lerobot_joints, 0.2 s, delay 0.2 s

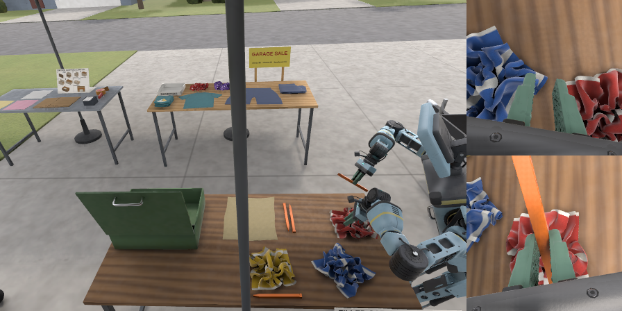R joints 125 46 -88 126 -103 62 -121, 478 -79 245, 42 45 -79, 50 -84 -21, 13. L joints 122 52 -88 128 -110 87 75, 486 201 212, 47 0 -88, -3 -100 -1, 21. Torso joints 415. Base. Camera 579 1278 1265, 34 -75 -56, -92 -39 -5
{"right_j1.pos": 124.9, "right_j2.pos": 45.9, "right_j3.pos": -88.5, "right_j4.pos": 126.2, "right_j5.pos": -103.0, "right_j6.pos": 61.7, "right_j7.pos": -120.7, "right_grip.pos": 12, "left_j1.pos": 122.0, "left_j2.pos": 51.6, "left_j3.pos": -87.7, "left_j4.pos": 128.3, "left_j5.pos": -110.0, "left_j6.pos": 86.5, "left_j7.pos": 75.1, "left_grip.pos": 19, "t1.pos": 415.4, "forward.pos": 0.0, "left.pos": 0.0, "turn_left.pos": 0.0}

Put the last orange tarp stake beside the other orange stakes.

{"right_j1.pos": 124.9, "right_j2.pos": 45.9, "right_j3.pos": -88.4, "right_j4.pos": 126.1, "right_j5.pos": -103.0, "right_j6.pos": 61.7, "right_j7.pos": -120.7, "right_grip.pos": 8, "left_j1.pos": 120.3, "left_j2.pos": 55.6, "left_j3.pos": -88.0, "left_j4.pos": 126.3, "left_j5.pos": -112.7, "left_j6.pos": 84.2, "left_j7.pos": 71.4, "left_grip.pos": 36, "t1.pos": 415.4, "forward.pos": 0.1, "left.pos": 0.2, "turn_left.pos": 0.0}
